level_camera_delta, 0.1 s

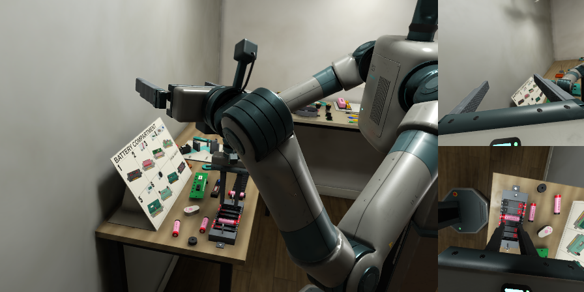R 61 617 884, -2 100 -5, -98 -1 21, 36. L -73 158 592, -49 7 87, 87 13 48, 128. Camera 1556, 2 42 91, 100 -4 0

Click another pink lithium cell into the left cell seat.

R514479555482500503540 L500500502500500500500
